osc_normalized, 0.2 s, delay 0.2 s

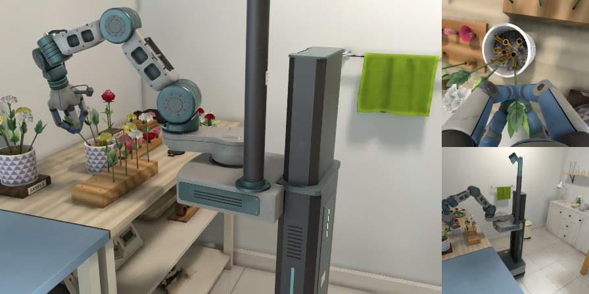R 631 29 961, 0 -33 -94, 52 80 -28, 0, tips 0 -6 156, 8 0 156, 0 10 158, -8 0 157. Base. Camera -454 1178 1385, 41 -86 -31, -90 -43 1

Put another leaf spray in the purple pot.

[0.000, 0.000, 0.000, 0.000, 0.000, 0.000, 1.00, 0.000, 0.000, 0.000, 0.000, 0.000, 0.000, 0.000, -0.001, -0.008, 0.000, 0.000, 0.000, 0.000, 0.000, 0.000]
